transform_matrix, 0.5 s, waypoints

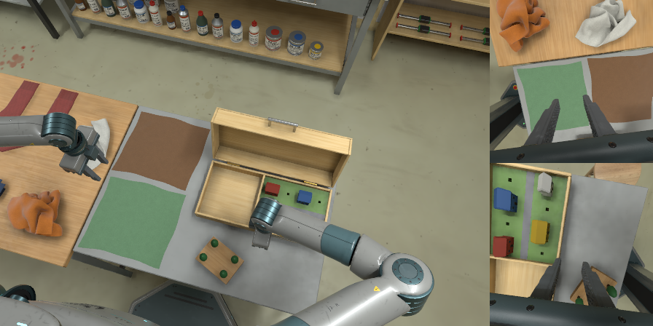R 443 -271 144, 0 0 -100, -100 -1 0, 43. L 491 276 256, 1 0 -100, 100 1 1, 49. Base. Camera 200 -273 1265, 39 10 -92, 25 -97 0
right matrix: 0.010 -1.000 0.004 0.443 -1.000 -0.010 0.002 -0.271 -0.002 -0.004 -1.000 0.144; gripper: 0.043
left matrix: -0.011 1.000 0.006 0.491 1.000 0.011 -0.001 0.276 -0.001 0.006 -1.000 0.256; gripper: 0.049
base: 0.000 0.000 0.000

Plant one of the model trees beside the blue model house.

right matrix: 0.009 -1.000 0.002 0.445 -1.000 -0.009 0.002 -0.270 -0.002 -0.002 -1.000 0.144
left matrix: -0.010 1.000 0.004 0.493 1.000 0.010 -0.001 0.276 -0.001 0.004 -1.000 0.254
base: -0.068 0.065 0.004
